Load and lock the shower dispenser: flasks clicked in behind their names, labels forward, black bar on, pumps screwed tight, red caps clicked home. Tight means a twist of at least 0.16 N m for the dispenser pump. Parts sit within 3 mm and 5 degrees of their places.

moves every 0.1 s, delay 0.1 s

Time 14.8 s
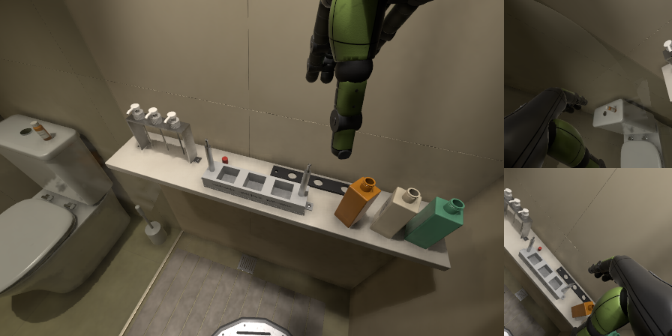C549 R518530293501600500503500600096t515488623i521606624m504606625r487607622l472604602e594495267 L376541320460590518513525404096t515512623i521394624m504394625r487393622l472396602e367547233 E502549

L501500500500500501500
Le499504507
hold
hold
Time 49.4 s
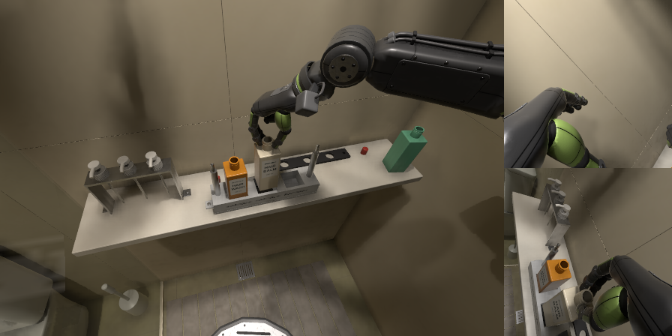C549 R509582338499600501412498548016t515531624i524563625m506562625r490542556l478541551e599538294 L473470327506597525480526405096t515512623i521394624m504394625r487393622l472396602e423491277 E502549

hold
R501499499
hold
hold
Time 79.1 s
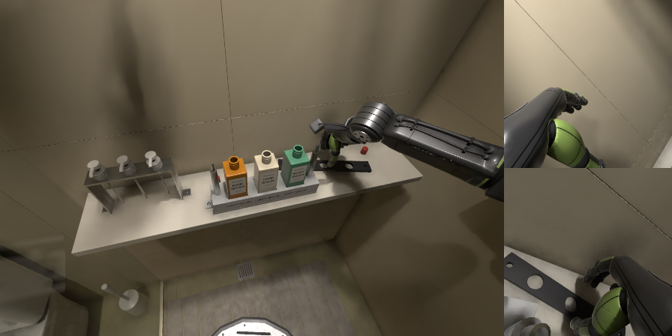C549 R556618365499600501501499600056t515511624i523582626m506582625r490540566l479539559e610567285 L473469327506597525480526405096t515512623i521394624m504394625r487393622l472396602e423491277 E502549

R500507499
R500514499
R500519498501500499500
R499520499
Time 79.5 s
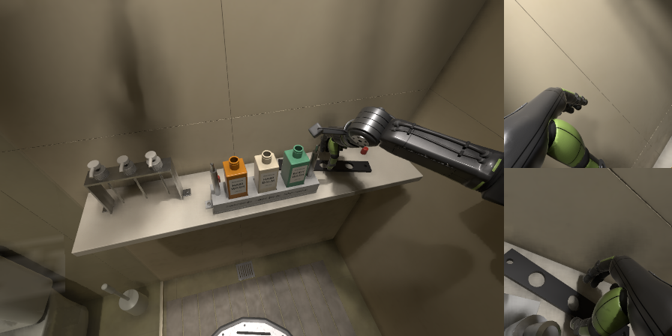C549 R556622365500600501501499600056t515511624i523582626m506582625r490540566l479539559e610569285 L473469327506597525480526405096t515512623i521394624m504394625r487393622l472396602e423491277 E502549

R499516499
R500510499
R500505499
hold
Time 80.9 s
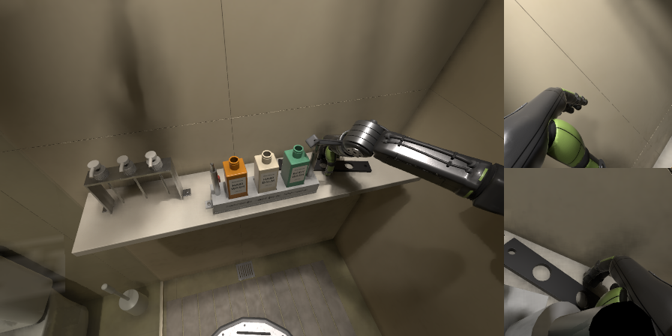C549 R556628365500600501501499600056t515511624i523582626m506582625r490540566l479539559e609572284 L473469328506597525480526405096t515512623i521394624m504394625r487393622l472396602e423491277 E502549

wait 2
R499501499500501500500t500507500i500493500m500493500
Rt500512500i500489500m500488500
Ri500488500m500488500
Rt501511500i500494500
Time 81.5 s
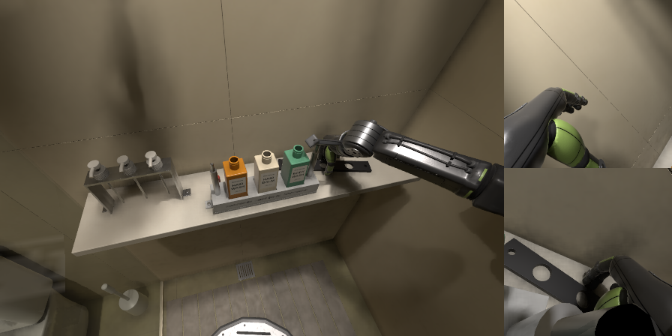C549 R556628365500600501502499600046t514515625i523576626m506576625r490540566l479539559e609572285 L473469327506597525480526405096t515512623i521394624m504394625r487393622l472396602e423491277 E502549

Rt500499500m500499500
Rt501505499i500497499m500498499
Rt501510498i500495499m500496498r500500497l500500498
Rt501514497i500494498m500494498
Rr500500497l501500497
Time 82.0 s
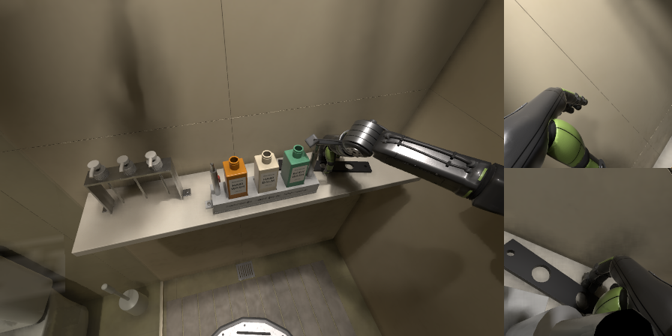C549 R556628365500600501502499600036t515520625i524571626m506571625r490540564l479539558e609572285 L473469328506597525480526405096t515512623i521394624m504394625r487393622l472396602e423491277 E502549

Rt501514497i499492498m500493498r500500497
R500500499i499492499l501501498
R500495499r500500497l500500498
R500488500l500500498
R499476500r500501497l500500498
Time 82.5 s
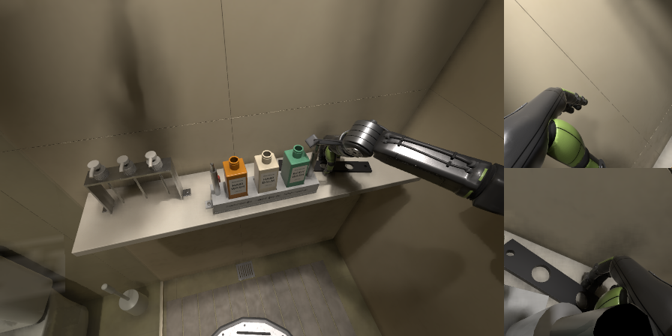C549 R556628365500600501502499600035t515520624i524570626m506571625r490540561l479540555e609572284 L473469328506597525480526405096t515512623i521394624m504394625r487393622l472396602e423491277 E502549

R499466499
R500459499r500501498l500501498
R500458499
R500458499r500501498e501479503
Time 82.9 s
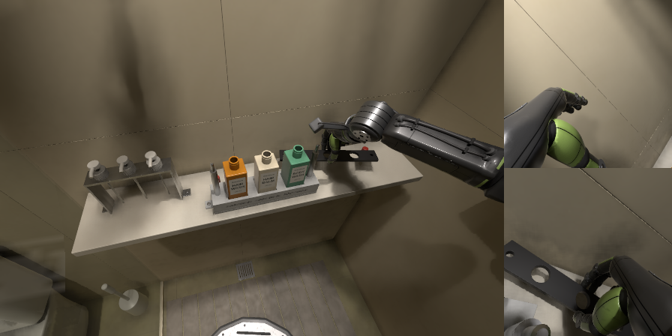C549 R556615365500600502502498600035t515520624i524570626m506571625r490541558l479540553e610567285 L473469327506597525480526405096t515512623i521394624m504394625r487393622l472396602e423491277 E502549

R499457499e500477504
R499457499r500501499l500501499
R498458498
R495461497500499500500
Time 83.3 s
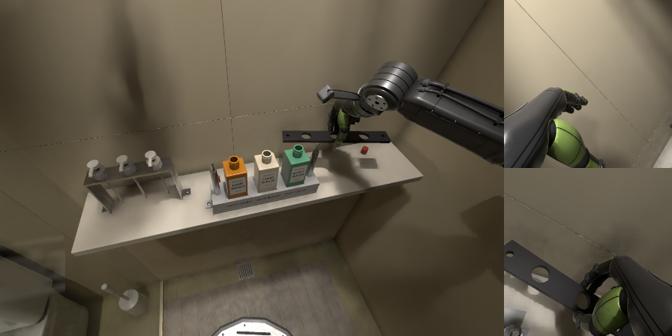C549 R556596365500600501502498600035t515520624i524570626m506570625r490542556l478541552e611558286 L473469327506597525480526405096t515512623i521394624m504394625r487393622l472396602e423491277 E502549

R489467493500498500500
R477476487500496500500
R465485481500494500500
R455493476500493500500e485493513
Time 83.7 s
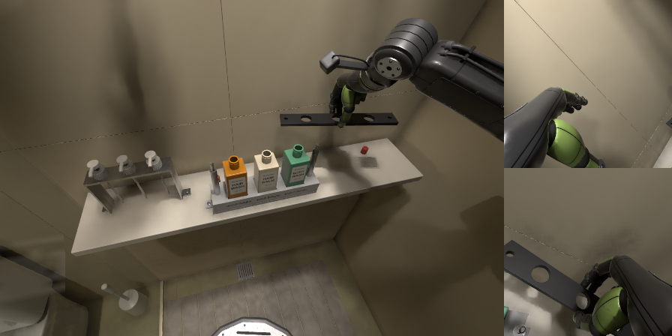C549 R551582362500600502499498600035t515520624i524570626m506570625r490542556l478542551e609553288 L473469327506597525480526405096t515512623i521394624m504394625r487393622l472396602e423491277 E502549

R448498473500492500500e482494515
R446500472500492500500e478495517
R447501471499492500500e474494518
R447500471499492500500
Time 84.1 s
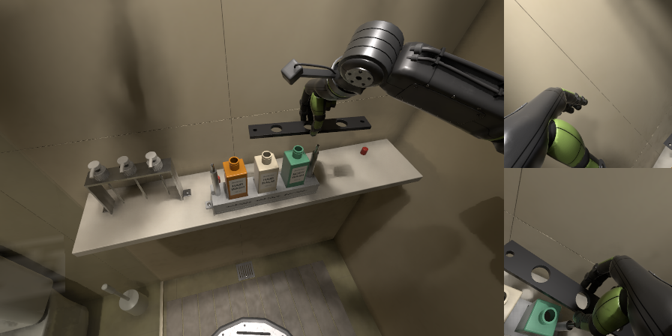C549 R531581351500600502487498599035t515520624i524570626m506570625r490542556l478542551e602552294 L473470327506597525480526405096t515512623i521394624m504394625r487393622l472396602e422491277 E502549

R449501472500492500500
R462508479500493500500
R480516488
R492514495
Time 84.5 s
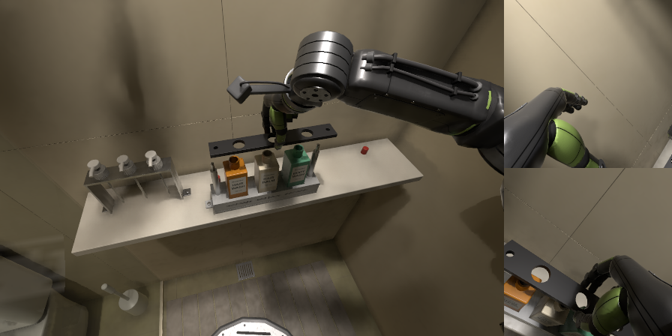C549 R511581340501600501476499597035t515520624i524570626m506570625r490542556l478542551e591550301 L473469327506597525480526405096t515512623i521394624m504394625r487393622l472396602e423491277 E502549

R499507498500499501500
R501502499
hold
hold
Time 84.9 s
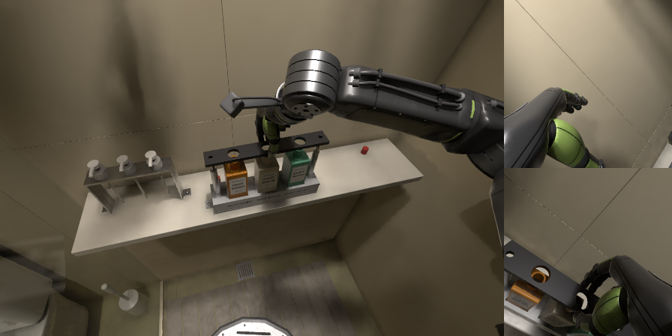C549 R509585339500600501475499597035t515520624i524570626m506570625r490542556l478542551e590552301 L473469327506597525480526405096t515512623i521394624m504394625r487393622l472396602e423491277 E502549

hold
hold
hold
R501501499
hold
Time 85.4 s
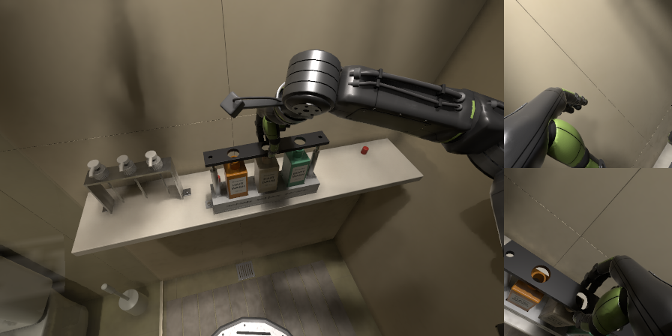C549 R509585339500600501475499597035t515520624i524570626m506570625r490542556l478542551e590552301 L473469327506597525480526405096t515512623i521394624m504394625r487393622l472396602e423491277 E502549

R501501499
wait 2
Rt502514497r499501499
hold
R500501499
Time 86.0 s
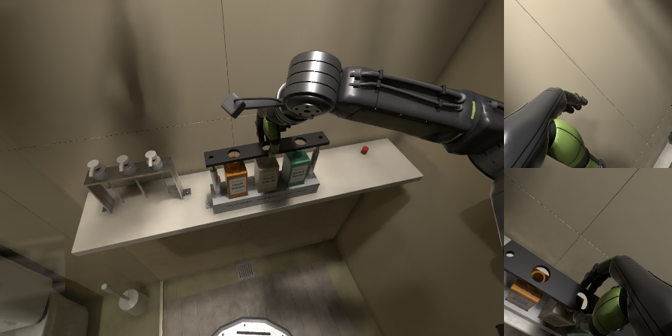C549 R509585339500600501475499597035t515520624i524570626m506570625r490543556l478542551e590553301 L473469327506597525480526405096t515512623i521394624m504394625r487393622l472396602e423491277 E502549

R500503499
R500505499500501501500
R500506499
R501506499
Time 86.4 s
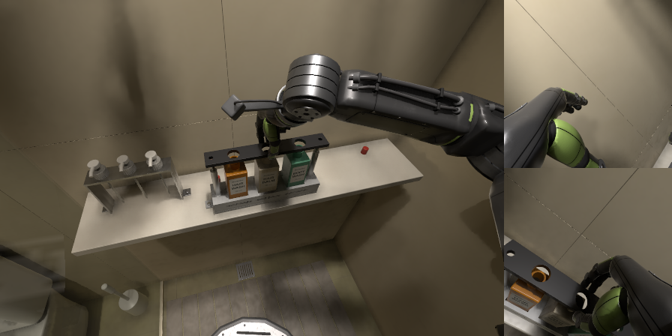C549 R509587339499600501476499597035t515520624i524570626m506570625r489543556l478542551e590553301 L473469327506597525480526405096t515512623i521394624m504394625r487393622l472396602e423491277 E502549

R501506499
R500506499
R500506498
R500506498
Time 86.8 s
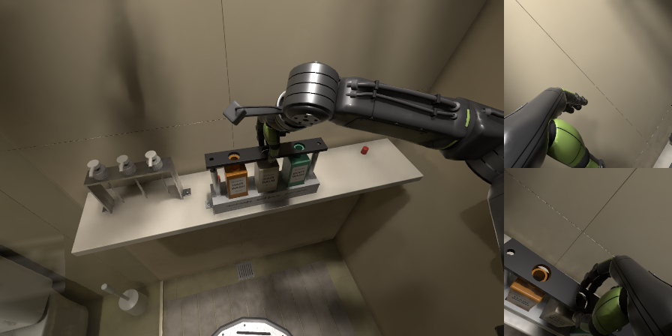C549 R509589339499600501476499597035t515520624i524570626m506571625r489543556l478542551e591555301 L473469327506597525480526405096t515512623i521394624m504394625r487393622l472396602e423491277 E502549

R500507499
R500506499
R500506499
R500506499
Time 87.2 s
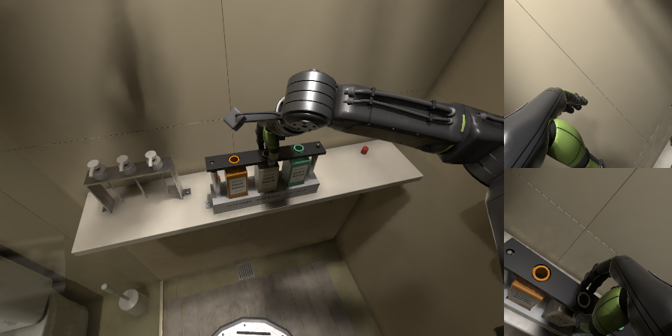C549 R509592339499600501476499597035t515520624i524570626m506571625r489543556l478542551e591556301 L473469327506597525480526405096t515512623i521394624m504394625r487393622l472396602e423491277 E502549

R500506499
R500506499
R500505499
R500503499
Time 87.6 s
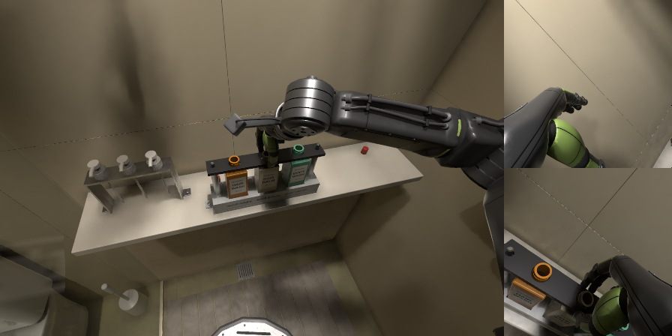C549 R509594339499600501476499597035t515520624i524570626m506571625r489543556l478542551e591558300 L473469327506597525480526405096t515512623i521394624m504394625r487393622l472396602e423491277 E502549

R501502499
hold
R500500499
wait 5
Rt501513498m500494499
R500501499t501506499i499496499m500497499
Rt500499500i500501500m500501500
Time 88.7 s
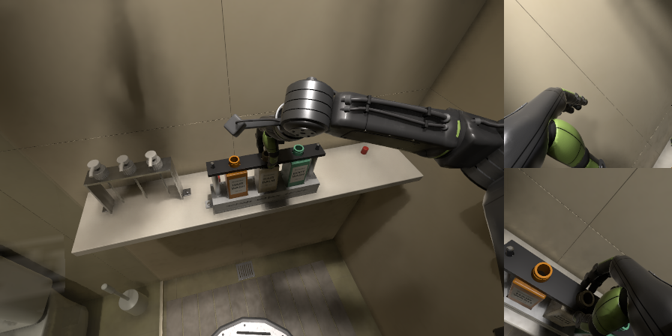C549 R509594339499600501476499597035t515520624i524570626m506570625r489543556l478542551e591558301 L473469327506597525480526405096t515512623i521394624m504394625r487393622l472396602e423491277 E502549

Rt500498500i500503500m500502500
Rt500496500i500505500m500505500
Rt500493500i500510500m500509500r500498502l500499502
Ri500508500r500499504l501498503
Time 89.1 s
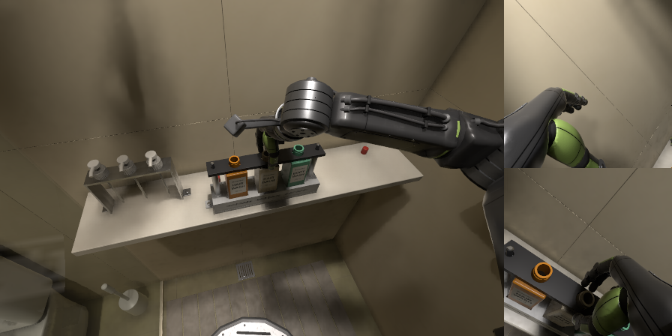C549 R509594339499600501476499597043t515517624i524574626m506574625r489543556l478542551e591558301 L473469327506597525480526405096t515512623i521394624m504394625r487393622l472396602e423491277 E502549

Rt500498500r501497505l501498505
Ri500501500m500501500r500499506l501499503
R501499499r500500504
R504493498501500501500r500500504l500500502
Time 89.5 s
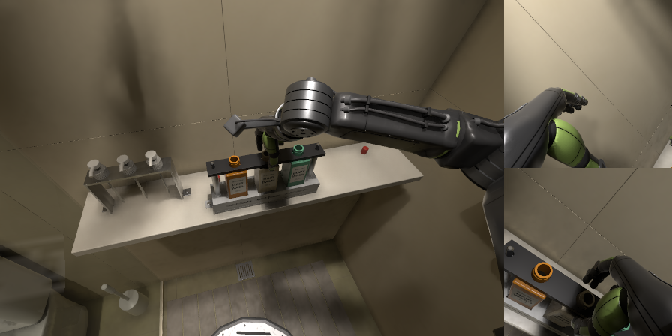C549 R509594339499600501476499597053t515513624i524581626m506580625r490540562l478540556e591558301 L473469327506597525480526405096t515512623i521394624m504394625r487393622l472396602e423491277 E502549

R508484496502500501500r500500502
R513470494503501501500r500500502
R517458493503502500500l500500502
R518448494503502500500r500500501
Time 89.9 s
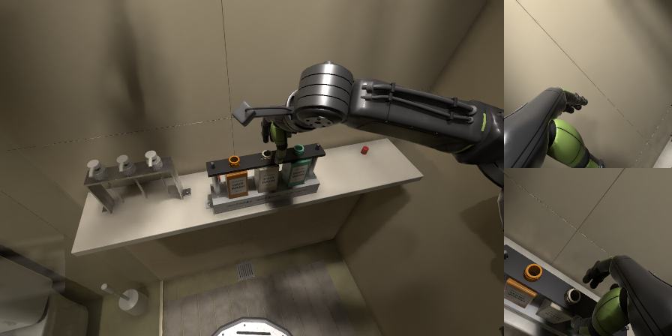C549 R513584338498600504477495597052t515513624i524581626m506580625r490540565l478539557e594555299 L473469327506597525480526405096t515512623i521394624m504394625r487393622l472396602e423491277 E502549

R517444494503501501500r500500501e511469491
R515441494503501501500l501500501
R515440494503501500500
R515440494503501500500
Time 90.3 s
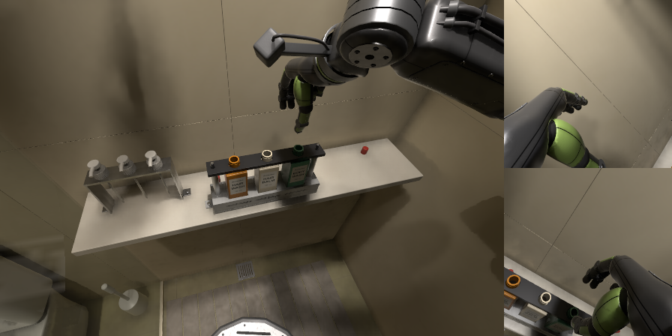C549 R520560336497600509479490597052t515513624i524581626m506580625r490540566l478539559e598543295 L473469327506597525480526405096t515512623i521394624m504394625r487393622l472396602e423491277 E502549

R515440494503502500500
R515440494503502500500
R515440494503501500500e497468490
R515440494503501500500e496467488
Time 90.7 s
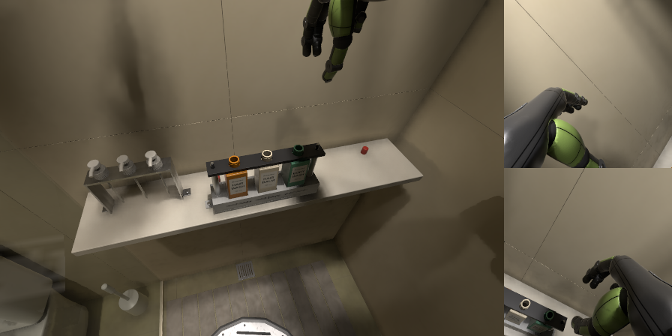C549 R527534334497599514481486597052t515513624i524581626m506580625r490540566l479539559e599531292 L473469328506597525480526405096t515512623i521394624m504394625r487393622l472396602e423491277 E502549

R515439494503501500500e497462482
R515441494503501500500e494463482
R515440494504502500500e493463480
R515440494504502501500e490464479
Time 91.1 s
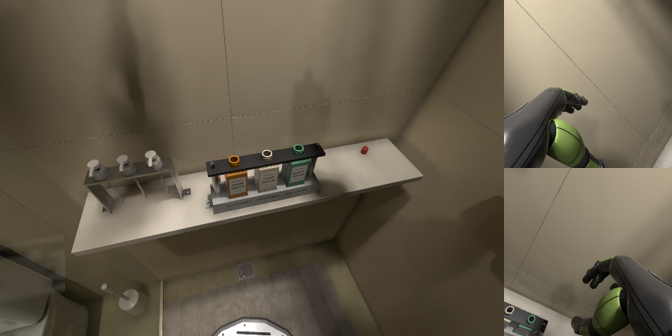C549 R533508332497598518482482597052t515513624i524581626m506580625r490540566l479539559e597516285 L473469327506597525480526405096t515512623i521394624m504394625r487393622l472396602e423491277 E502549

R515439494504502501500e485466481
R515440494504501500500e479469484
R514441494503501500500e474469484
R514444494503501500500
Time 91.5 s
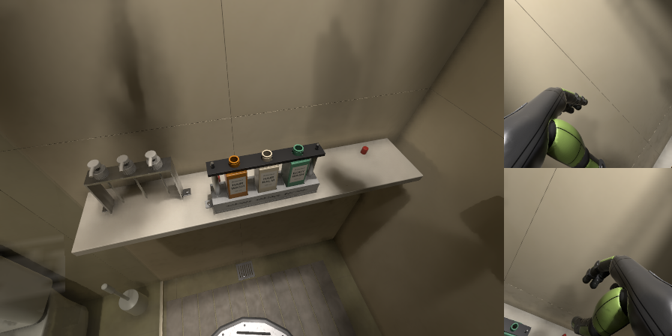C549 R540481330496597523484477596052t515513624i524581626m506580625r490540566l479539559e591501277 L473469328506597525480526405096t515512623i521394624m504394625r487393622l472396602e423491277 E502549

R513448494503502500500
R510461495503502500500
R506476496
R503490498
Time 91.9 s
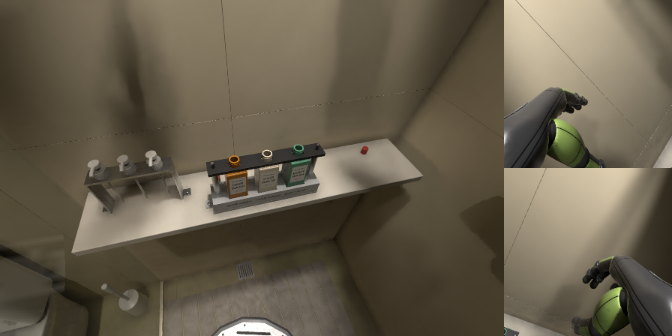C549 R545461328496596526486474595052t515513624i524581626m506580625r490540566l479539559e578490271 L473469328506597525480526405096t515512623i521394624m504394625r487393622l472396602e423491277 E502549

R501498500501500500500
hold
R501502499
hold
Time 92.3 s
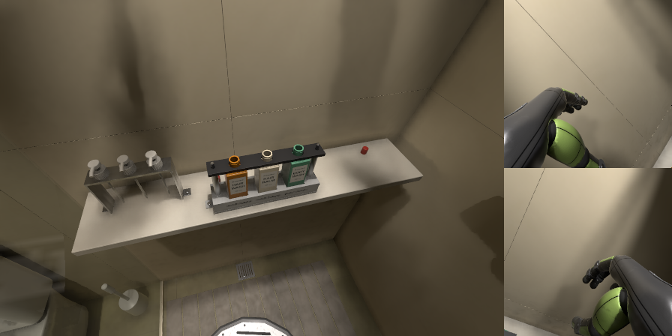C549 R545460328496596527486473595052t515513624i524581626m506580625r490540566l479539559e575488269 L473469328506597525480526405096t515512623i521394624m504394625r487393622l472396602e423491277 E502549

hold
hold
hold
R499501498
hold
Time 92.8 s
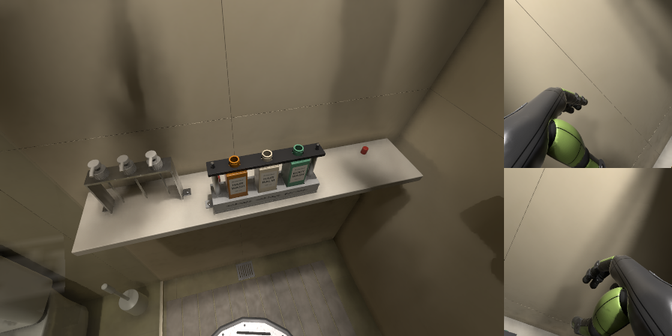C549 R545460328496596527486473595052t515513624i524581626m506580625r490540566l479539559e576488269 L473469328506597525480526405096t515512623i521394624m504394625r487393622l472396602e423491277 E502549

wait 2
B501497502
B503489508
B506478517
B509467525
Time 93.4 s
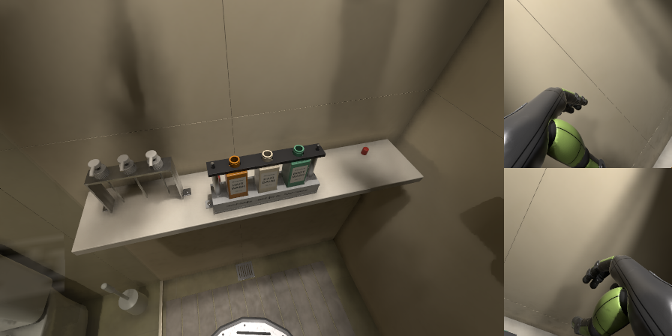C549 R545459328496596527486473595052t515513624i524581626m506580625r490540566l479539559e577488269 L473469328506597525480526405096t515512623i521394624m504394625r487393622l472396602e425491278 E502549

R509503500 B513457532
B515450538
B517446542
B517445543
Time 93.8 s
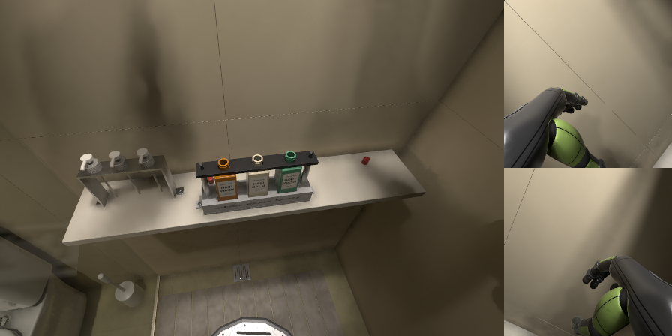C549 R546460328496596527486473595052t515513624i524581626m506580625r490540566l479539559e577488270 L474469328506597525480526405096t515512623i521394624m504394625r487393622l472396602e425491278 E502549

B517445542
B516448540
B514453536
B512461530
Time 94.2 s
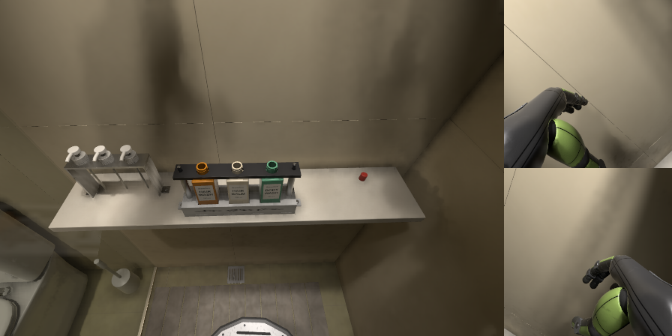C549 R545460328496596527486473595052t515513624i524581626m506580625r490540566l479539559e575488269 L473469328505597525480526405096t515512623i521394624m504394625r487393622l472396602e423491277 E502549

B509470523
B505482514
hold
hold
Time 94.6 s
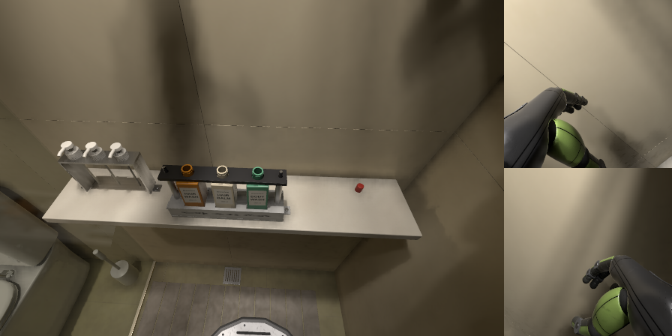C549 R544460328495596527486473595052t515513624i524581626m506580625r490540566l479539559e573488269 L472469328505597525480526405096t515512623i521394624m504394625r487393622l472396602e420491277 E502549

hold
hold
hold
hold
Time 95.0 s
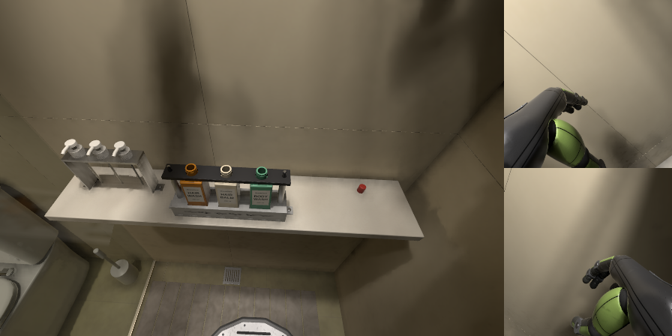C549 R544459328496596527485473595052t515513624i524581626m506580625r490540566l479539559e577488269 L472469327506597525480526405096t515512623i521394624m504394625r487393622l472396602e424491277 E502549

hold
hold
hold
hold
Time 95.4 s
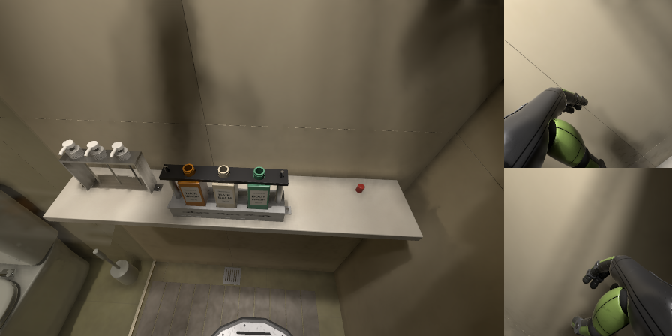C549 R545460328496596527486473595052t515513624i524581626m506580625r490540566l479539559e575488269 L473469328505597525480526405096t515512623i521394624m504394625r487393622l472396602e423491277 E502549

R499501498 L499501498 E503499
E521495
E550489
E575484
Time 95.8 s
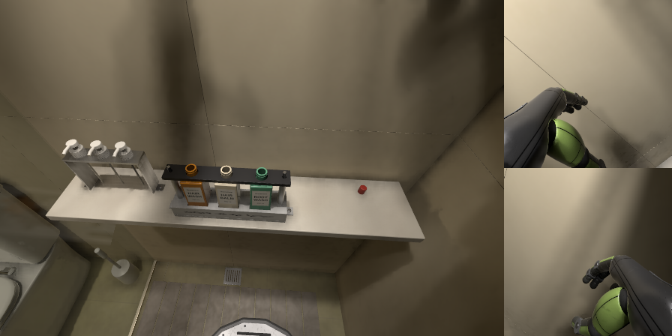C548 R547460327497596527488473595052t515513624i524581626m506580625r490540566l479539559e576488268 L475469328506597525478526406096t515512623i521394624m504394625r487393622l472396602e424491279 E503548

E583482
E567485
hold
hold
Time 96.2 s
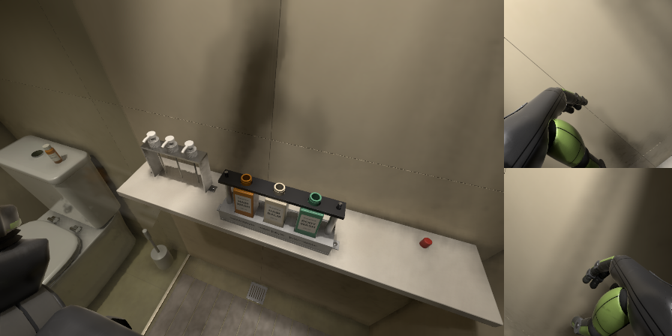C544 R576461307505596527518473595052t515513624i524581626m506580625r490540566l479539559e585490241 L507471330514597522450526417096t515512623i521394624m504394625r487393622l472396602e444493299 E521544

hold
hold
hold
hold
hold
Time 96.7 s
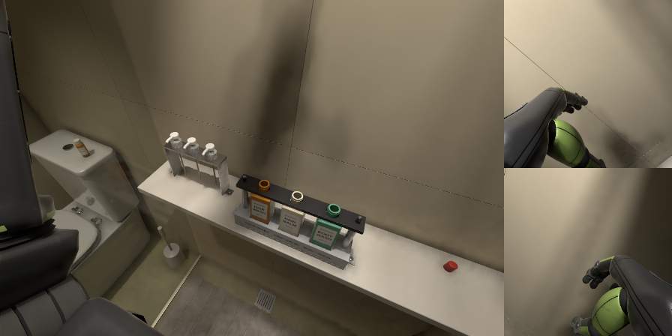C544 R580462302507596526523473593052t515513624i524581626m506580625r490540566l479539559e586490236 L514471329515597521445526420096t515512623i521394624m504394625r487393622l472396602e448493302 E525544

hold
Li501500500r500508501l500501501
Li502500500m501500500r500538496l502520507
Li502500500m502500500r502563471l505552499
Lr502554450l507563471
Lr502527451l505542452
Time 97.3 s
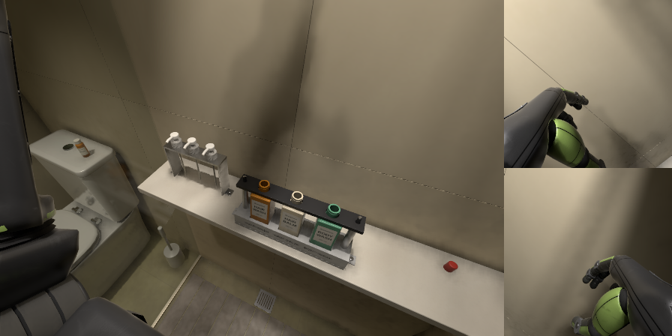C544 R580462302507596526523473593052t515513624i524581626m506580625r490540566l479539559e586490236 L514471329515597521445526420096t515512623i523394624m505394625r488447606l475434607e448493302 E525544

Lr501505473
Ll500500485
Lr500499497l501501497
L498505500500501500500t500489501i501515501m500512500l501499497
